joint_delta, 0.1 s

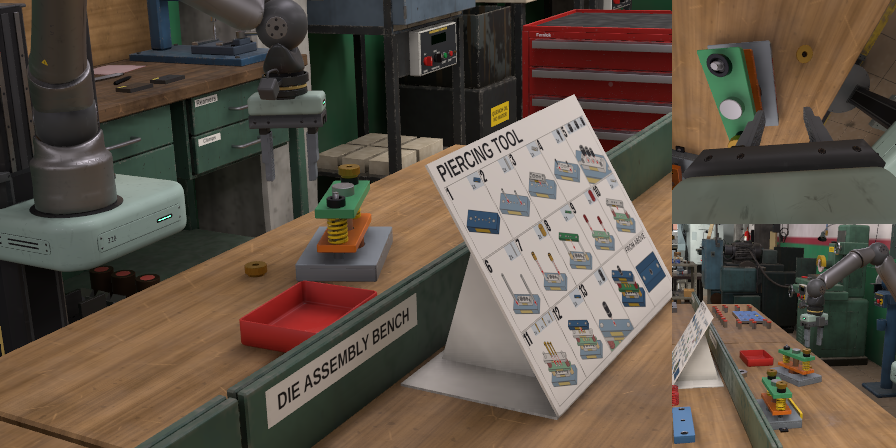R joints -135 -32 -122 103 -30 62 90, 531 -17 139, 0 0 -100, -91 -40 0, 55. Torso joints 519. Base. Camera 1499 -1366 552, -53 80 -29, 84 54 -5

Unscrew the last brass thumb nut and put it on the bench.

R457497503468503528778500
